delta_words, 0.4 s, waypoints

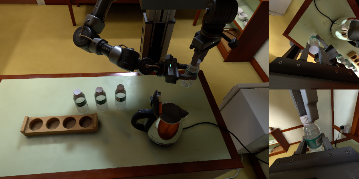R 283 551 516, 100 9 -3, -3 0 -100, 46. L 279 478 515, 0 100 1, -81 1 -58, 31. Camera 1568, 4 80 60, 100 -5 0

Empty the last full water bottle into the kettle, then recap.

R right 0 cw 1 close 4 L up 1 ccw 1 close 31
